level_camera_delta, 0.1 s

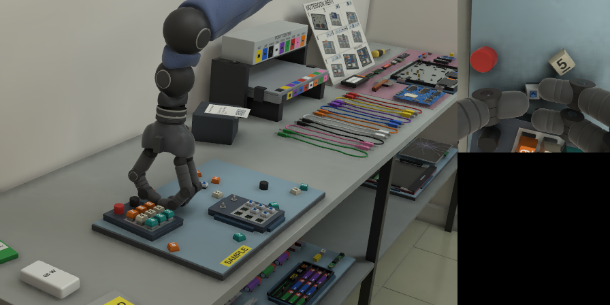R -92 628 1272, -5 99 -9, 92 1 -39, 5, tips 0 -16 159, 15 13 161, -15 9 159. Base. Camera 654, 3 37 93, 100 -7 0

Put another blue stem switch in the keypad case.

R499493500500500500495t500505497i500495497m500498499 B500500500
